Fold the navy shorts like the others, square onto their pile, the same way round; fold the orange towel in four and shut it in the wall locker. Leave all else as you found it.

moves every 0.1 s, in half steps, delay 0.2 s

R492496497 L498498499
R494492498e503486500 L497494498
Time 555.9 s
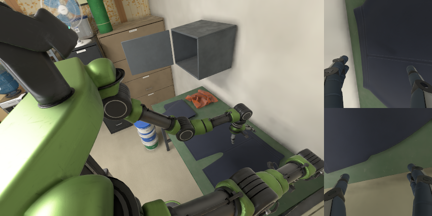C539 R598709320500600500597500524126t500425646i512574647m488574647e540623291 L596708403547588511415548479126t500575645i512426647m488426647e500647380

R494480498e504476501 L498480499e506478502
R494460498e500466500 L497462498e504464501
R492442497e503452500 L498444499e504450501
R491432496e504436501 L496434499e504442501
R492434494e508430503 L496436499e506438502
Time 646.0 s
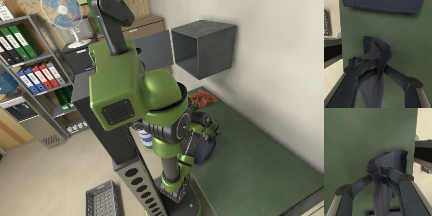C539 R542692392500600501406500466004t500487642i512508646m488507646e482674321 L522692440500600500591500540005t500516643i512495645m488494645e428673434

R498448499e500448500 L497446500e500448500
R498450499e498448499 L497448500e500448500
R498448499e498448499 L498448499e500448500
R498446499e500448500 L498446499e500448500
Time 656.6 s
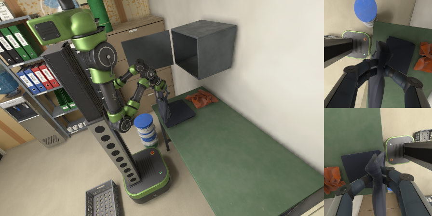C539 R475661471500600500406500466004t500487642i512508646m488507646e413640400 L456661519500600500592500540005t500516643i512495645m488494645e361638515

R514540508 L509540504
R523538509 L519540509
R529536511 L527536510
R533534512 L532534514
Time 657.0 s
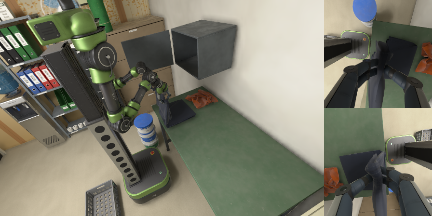C539 R477668473500600500406500466004t500487642i512508646m488507646e413639400 L458668520500600500592500540005t500516643i512495645m488494645e359638514

R535534513 L535534513
R535534513500500500500 L534534515500498500500
R533534512 L535534513
R533534512499500502500 L532534514499498502500
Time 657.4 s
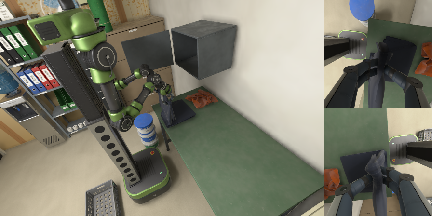C539 R482674475500600500406500466004t500487642i512508646m488507646e414640403 L463674522500600500592500540005t500516643i512495645m488494645e362639514

R533534512 L532532514
R533534512500500503500 L532532514499498502500
R534534515500498503500 L533532512500498503500
R533534512 L533534512499498504500
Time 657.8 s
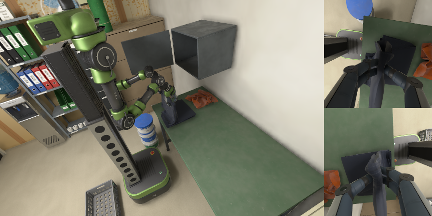C539 R488680477499600499406498466004t500487642i512508646m488507646e417640407 L469680524499600499591501541005t500516643i512495645m488494645e368640513

R535532513499498502500 L535534513
R533534512498500503500 L532534514498498503500
R533532512499500504500 L532532514
R529530511 L529530511499498502500
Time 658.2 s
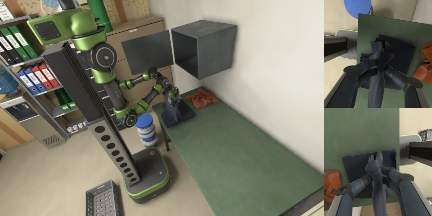C539 R494686480497600499406496465004t500487642i512508646m488507646e420640411 L475686527496600499591504542005t500516643i512495645m488494645e375640514

R526526512500498503500 L525526511500498503500
R521522508 L521520508
R515516506499500502500 L517516507499498502500
R510512503 L511512505
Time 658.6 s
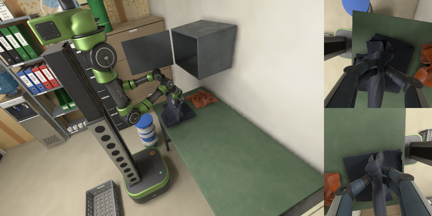C539 R500691482494600498407494465004t500487642i512508646m488507646e425640415 L480691529494600498590506543005t500516643i512495645m488494645e381640514

R506506502 L506508502
hold
R500500500
L498498499
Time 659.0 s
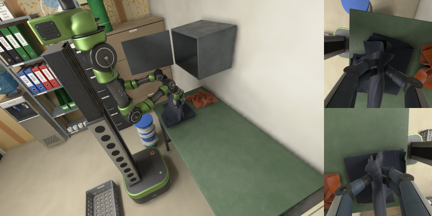C539 R502693483494600497407493465004t500487642i512508646m488507646e427640417 L482693530494600497590507543005t500516643i512495645m488494645e384640514

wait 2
R500500500 L500500500
R503502500 L502502501
R508506503 L506506505
R512510504499498502500 L511510505499500502500
R517514507 L517514507
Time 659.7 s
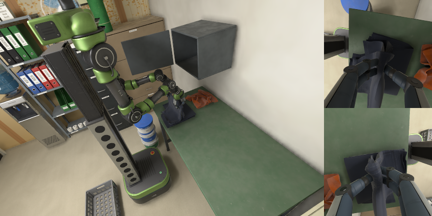C539 R502694483494600498407493465004t500487642i512508646m488507646e427640418 L483694530494600497590507543005t500516643i512495645m488494645e384640514

R523520509 L523518509500500503500
R528524513500500503500 L528524513500498503500
R531530512500500503500 L529528514500498503500
R534532515499498504500 L533532516498498503500
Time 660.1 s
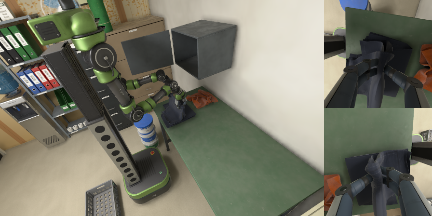C539 R506697485492600497407492464004t500487642i512508646m488507646e431639421 L486697532492600497590508543005t500516643i512495645m488494645e389640515

R534534515 L533534516
R534534515498498503500 L534536515498500503500
R532538514498500503500 L534536515499500504500
R532538514499500504500 L531538515499498504500
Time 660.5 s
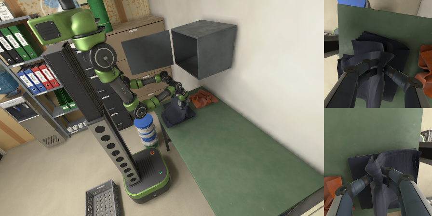C539 R511702487490599496407489464004t500487642i512508646m488507646e435638424 L492702534490599496589510544005t500516643i512495645m488494645e395639516

R531538515499500504500 L531538515499498504500
R531538515499500504500 L529540514499498504500
R529540514498500506500 L531540512498500506500
R529540511498500506500 L528540513498500506500
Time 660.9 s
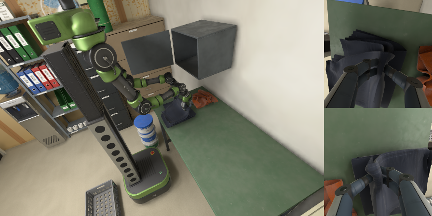C539 R518710490487599495408486464004t500487642i512508646m488507646e444635431 L498710537487599495588514545005t500516643i512495645m488494645e405637518

R529540511498500506500 L528538513496500505500
R525536511 L523536512496500505500
R519534509498500503500 L520532510
R515528506498500503500 L514528508499500504500
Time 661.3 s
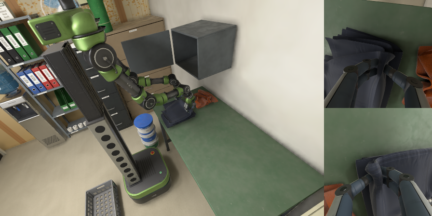C539 R523717492483598494409482464004t500487642i512508646m488507646e452631437 L503717539483598493588518544005t500516642i512495646m488494645e415633520

R512524504498500503500 L509522504
R506518502 L506516502500500503500
R503516500 L503516502
R500516497499500502500
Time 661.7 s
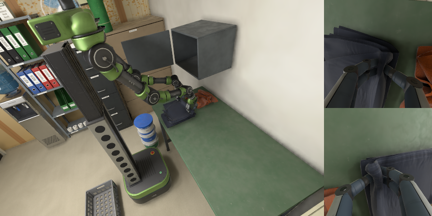C539 R525720493482598493409480464004t500487642i512508646m488508646e457628441 L505720540482598493588520544005t500516642i512494646m488494645e420631521

hold
hold
hold
L499512502500500500500
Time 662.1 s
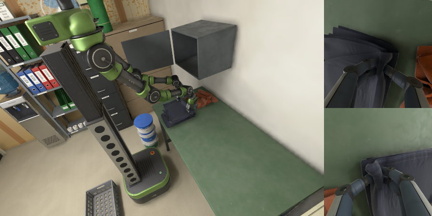C539 R526720494481598492409479464004t500487642i512508646m488508646e460626443 L506721540481598493587520544005t500516642i512494646m488493645e423629522

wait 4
R498514496500500500500
hold
hold
hold
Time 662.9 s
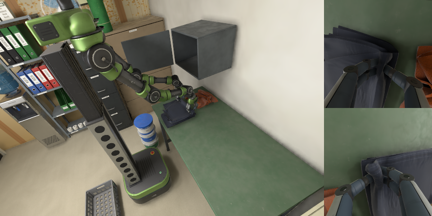C539 R526720494481598493409480464004t500487642i512508646m488508646e460626443 L506721540481598492587521544005t500516642i512494646m488493645e423629522

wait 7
L499510502
R498512496t500512495i500489494m500488494 Lt500487495i500510494m500509496
R500508497501500498500t500497501i500506499m500505499 L500506503502500497500t500501500i500493499m500493500
R500506497501500496500t500485503i500518500m500518500 L500502503t500512503i500479501m500480502
R500500497502500494500t500482504i500520501m500520501 L499498502504500495500t500515503i500478501m500479502
R497494498502500494500t500483502i500519501m500520501 L497492500503500492500t500515503i500479501m500480502
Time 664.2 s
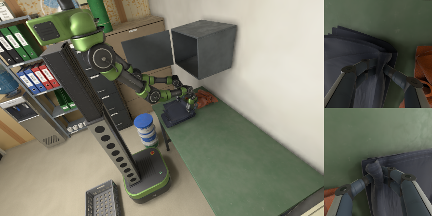C539 R526721494482598493409480464014t500483643i512514645m488513645e459627442 L506721541482598493588520544015t500519643i512487645m488487645e423630522

R495490496503500492500t500491501i500515501m500516501 L497490500503500492500i500485500m500485501
R498490499503500492500t500498500i500510501m500511500 L500490500504500491500t500502500i500490500m500489500
R500494500504500491500i500503501m500504501 L502494501503500492500t500498499i500500501m500493500
R505496504504500491500t500507499i500493500m500493500 L506496502503500492500i500505500m500499500
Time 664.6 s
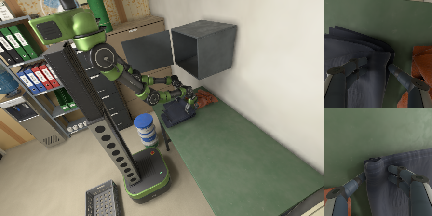C539 R527720494485599494408484464048t500468645i512533646m488532646e457629440 L507720541485599494588516544048t500533646i512467646m488468646e420631521

R508498503503500492500t500502500i500497500m500497500 L509498504503500492500i500506500m500505500
R509498504503500492500 L509498504504500491500t500499500m500507500
R509498504504500491500t500508498i500494499m500494499 L508498503504500491500
R508498503504500491500t500515496i500488498m500489498 L508498503504500491500
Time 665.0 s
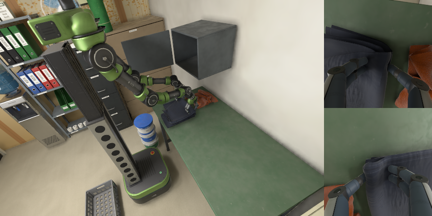C539 R528719494490599496408489463043t500471645i512531647m488531646e455630439 L508719542490599496589511544044t500530645i512470647m488468646e418632521

R508498503503500490500t500512497i500490498m500491498 L508498503503500490500m500502500
R510498503503500490500t500505499m500495499 L509498504503500490500m500502500
R512498504504500491500t500500501i500498500m500498500 L511498505504500491500
R515498506504500491500t500498502i500500501m500500501 L515498506504500491500m500503500
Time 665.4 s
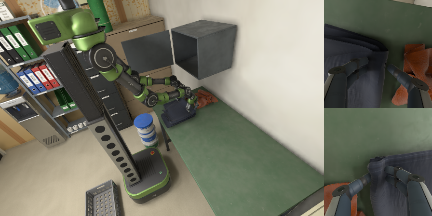C539 R529719495495600498407494463022t500483642i512522645m488523645e454630438 L510719542495600498589506545043t500530645i512470647m488470646e417633521

R518496506504500491500t500498502i500501501m500501501 L518498506504500491500
R520496507504500491500t500498501 L521496508503500490500
R520496507504500491500 L521496508504500491500
R520496507504500491500 L519496509504500491500
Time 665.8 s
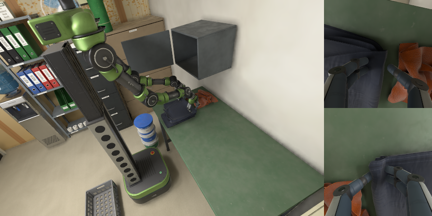C539 R532719496500600500407500463026t500481644i512524646m488523646e454630439 L513719544500600500590500545042t500530645i512470647m488471647e417633521

R517496507503500492500 L515498506503500492500
R512498504503500492500t500499500 L511498505503500492500
R508500503502500494500t500492501i500502500m500503501 L508498503
R504502501t500490501i500506501m500506501 L504500501
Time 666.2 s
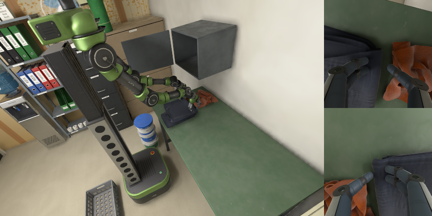C539 R536719498505600502407506463027t500480644i512524646m488524646e455629439 L516719545505600502589494544042t500530645i512470647m488472647e418632521

R503504500i500506501 L503504500500500497500
R500504500500500497500i500505500m500505500 L500504500501500496500
Rt500498500i500504500
R497500498502500497500 L498498499i500501500m500501500
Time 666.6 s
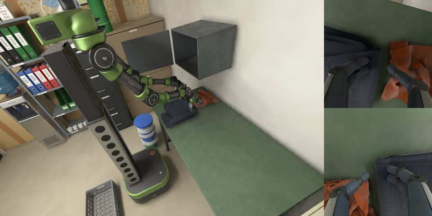C539 R537719498507600503407508463040t500471645i512528647m488528647e455629440 L517719546507600503589493544042t500530645i512470647m488472647e419632521

R495490496502500497500 L498488499501500498500m500500501
R495480496 L496478499502500497500m500500501
R492470497 L492468497m500500499
R491464496500500497500i500501500m500500501 L489464495m500500499
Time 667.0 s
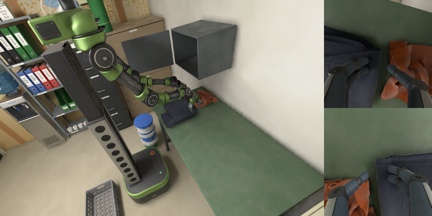C539 R537718498508600504407509463043t500470645i512530646m488530646e455630439 L517718546508600503589491544042t500530645i512471647m488471647e418632521

R485460494i500498500m500499500 L485462494
R477460491 L477462491
R466462485 L468462486
R456462483 L456462483
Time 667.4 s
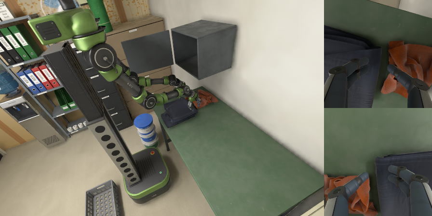C539 R535712497510599504408511463043t500470645i512530647m488530647e449633435 L515712545510599504589490544041t500530645i512471647m488471646e412635520

R445460477i500499500 L445460477
R439460475 L437460474
R436462473 L436462473
R441466476 L441466476
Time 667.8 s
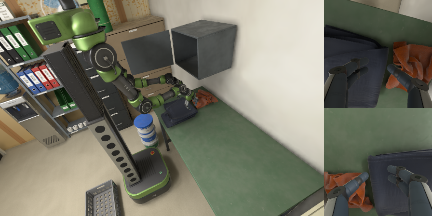C539 R528706494510599504408511463043t500470645i512529647m488529646e443636431 L509706542510599504589489544042t500530645i512471647m488471646e405637518

R454474481 L453474483
R469484488 L468484489
R483492493 L483492493
hold
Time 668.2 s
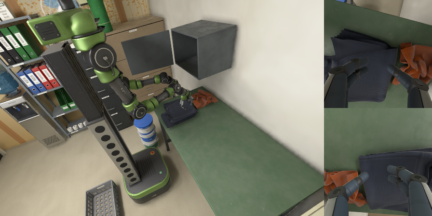C539 R519701491510599504408511463043t500470645i512529647m488529646e434639424 L499701538510599504589489544042t500530645i512471647m488471646e393639516

hold
R497498500
hold
hold
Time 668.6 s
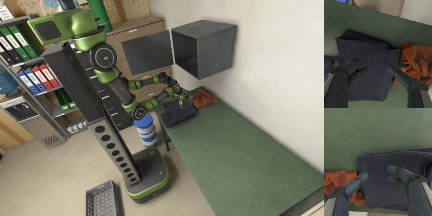C539 R518700490510599504408510463043t500470645i512529647m488529646e433639423 L498700538509599504589490544042t500530645i512471647m488471646e391640516

hold
R497500498t500503500i500497500m500497500 L497500498t500497500i500503500m500503500
R492500497t500505499i500496499 L494500495t500496499i500504499
R485502494501500498500t500502500i500497500 L487502491501500498500t500498500i500502500
R478504493t500505499i500496499m500496499 L483504485t500495499i500504499m500504499
R468508489502502497500t500510497i500492498m500492498 L475508479501500496500t500501500i500499500m500500501
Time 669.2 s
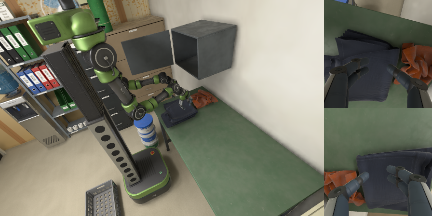C539 R517700490510599504408510463038t500472645i512527647m488528646e433639422 L498700538509599504589490544037t500528645i512473646m488473646e391640515

R462510487502502497500t500499500i500501500m500500501 L470510473t500501501i500500501m500500501
R456512485504502495500i500503501m500502501 L464512468501502496500i500499501
R452514485t500494502 L460512466504502495500
R449514485501500496500 L459514465504502495500
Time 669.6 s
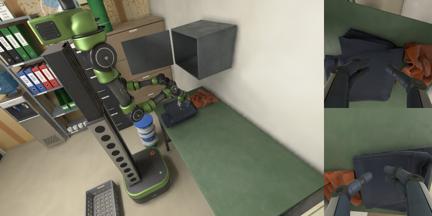C539 R513702489511599504408512464026t500479643i512522645m488522646e429640419 L494702535511599504589488544035t500526645i512474646m488474647e387640515

R447512484501500496500 L459514465504500495500
R447514484502502494500 L462514464501502496500
R447514484504502495500 L462512464502502494500
R447514484504502495500 L460514463
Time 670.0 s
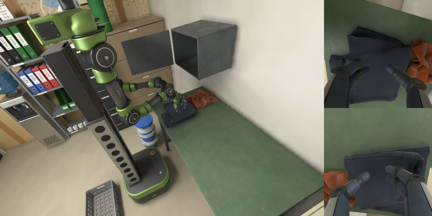C539 R505704486514599505408515464036t500473645i512526646m488526647e423640414 L488704529514599506589485543036t500527646i512474647m488474647e379640514

R447514484 L459514465502500494500
R447514484501500496500 L459514465
R449514485502500494500 L459514465501502496500
R447514484504502495500 L460514463501502496500
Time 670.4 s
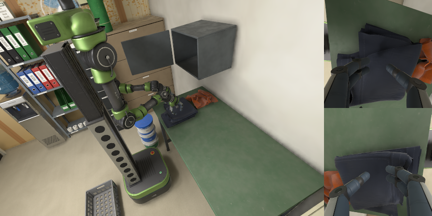C539 R495707483517598507408518466036t500473645i512526646m488526647e416640406 L481707522517598507589481542036t500527646i512474647m488474647e369640514

R449514482504502495500 L460514466504502495500
R452512485 L462512467
R455512487501500496500 L464512468502502497500
R461510489502500497500 L470510473501502496500
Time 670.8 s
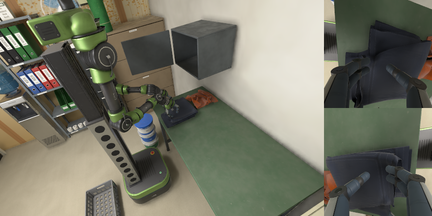C539 R488709481520598508408521467036t500473645i512526646m488526647e414640401 L475709517520598508588479542036t500527646i512474647m488474647e365639516

R468508489 L475508477
R477506491501502498500 L482506484
R485504494 L488504489
L494502495
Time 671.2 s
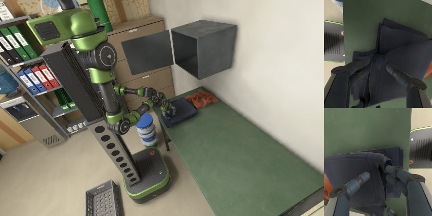C539 R481711479522597509409524467036t500473645i512526646m488526647e412639396 L470711513522597509588476540036t500527646i512474647m488474647e361638518

hold
hold
hold
R497500500 L498500499501500498500
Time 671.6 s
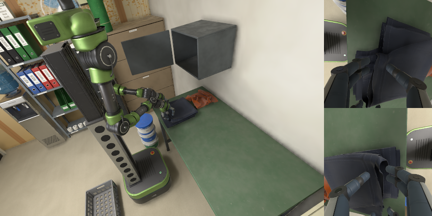C539 R479711478522597509408524468036t500473645i512526646m488526647e412638394 L468711511522597509588476540036t500527646i512474647m488474647e360638519

R499502502 L498502499
R500506503501500498500 L498506499
R502510504 L500510500
R502516504 L500516500501500498500
R504518505501500498500 L502518501
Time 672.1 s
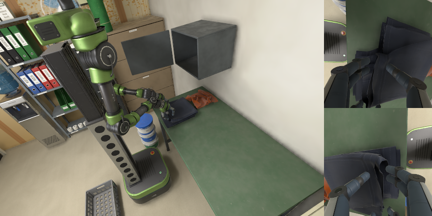C539 R479712479523597509409524468036t500473645i512526646m488526647e412639395 L468712511523597509588475540036t500527646i512474647m488474647e360638519

R505520506500500497500 L500520500500500497500
R504520508501500496500 L500522500500500497500
R504522508 L500522500
R502520507 L500520500502500497500
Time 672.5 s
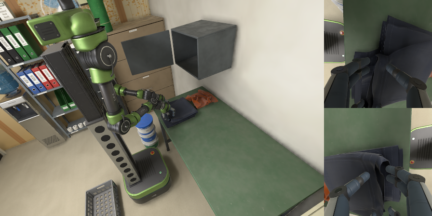C539 R480715480524597509409525468036t500473645i512526646m488526647e413639396 L469715511524597509588475540036t500527646i512474647m488474647e361638519

R504518505501500498500 L500518500
R504514505 L500516500
R500512503 L500512500
R500508503
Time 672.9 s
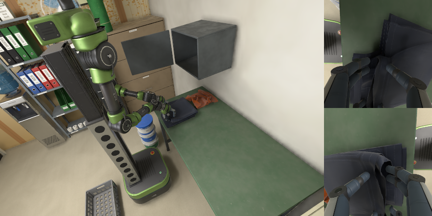C539 R481719481525596510409527468036t500473645i512526646m488526647e414639398 L469719512525596510588473540036t500527646i512474647m488474647e362639519

L500502500
hold
R500502500501500498500
hold
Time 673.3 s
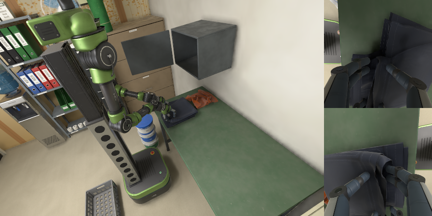C539 R481720482525596510409527468036t500473645i512525646m488525646e414639399 L469720512525596510587473540036t500527646i512474647m488474647e362639518

Rm500502501
hold
Rt500505500i500496500m500496500 L500500500t500495500i500506500m500506500
R503502500 L502500501
R506502502t500505500i500496500m500496500 L504500501t500495500i500506500m500506500
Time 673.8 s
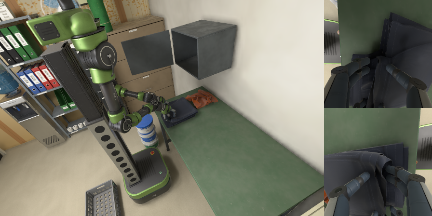C539 R482720482526596510409528468036t500473645i512525646m488525646e414639399 L469720512525596510587473540036t500527646i512474647m488475647e362639518

R509502501t500505500i500496500m500496500 L506500502t500495500i500506500m500506500
R509502501t500505500i500496500m500496500 L506500502t500495500i500506500m500506500
R509500501t500505500i500496500m500496500 L506500502t500494500i500506500m500507500
R509500504t500505500i500496500m500496500 L506500502t500494500i500506500m500507500
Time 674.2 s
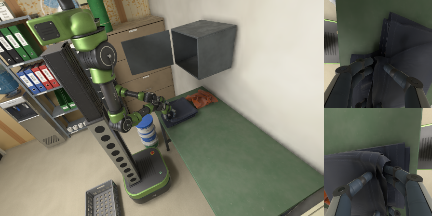C539 R483720482526596510409528468023t500480645i512520646m488520646e415640400 L470720512525596510588473540020t500520646i512483647m488483647e363639518

R509500504t500505500i500496500m500496500 L506500502t500494500i500506500m500507500
R509500504t500505500i500495500m500496500 L506500502t500494500i500506500m500507499
R508500503t500505500i500495500m500496500 L506500502t500494500i500506500m500507499
R506500502t500505500i500495500m500496500 Lt500494499i500506499m500507499
